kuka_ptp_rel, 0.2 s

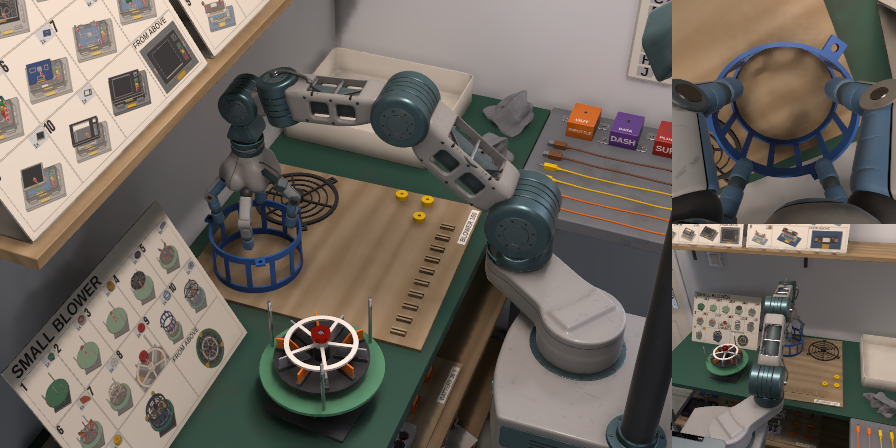R joints 38 -40 43 62 0 75 -13, 682 -86 969, 0 0 -100, 97 26 0, 114, tips 0 -66 158, 66 0 158, 0 66 158, -66 0 158. Torso joints 591. Base. Camera -26 1258 2218, 29 -71 -64, -93 -36 -2

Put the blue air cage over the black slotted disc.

PTP_REL {A1 0.08, A2 -0.12, A3 0.20, A4 0.25, A5 0.00, A6 -0.46, A7 0.04}
GRIP(114.3)
